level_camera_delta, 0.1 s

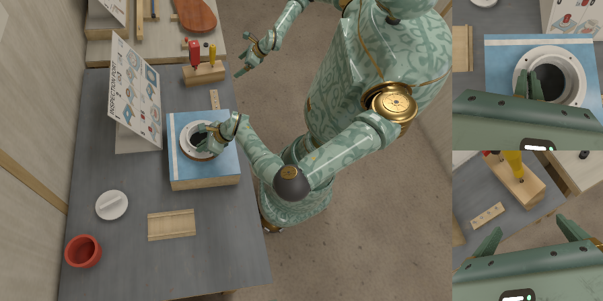R 128 980 1001, -57 82 11, 20 0 98, 110. L -30 941 541, -57 82 5, 12 3 99, 6. Base. Camera 1091, 6 87 49, 100 -7 0

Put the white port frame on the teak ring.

R499501500500500500500 L501511500500500499494 B500500500
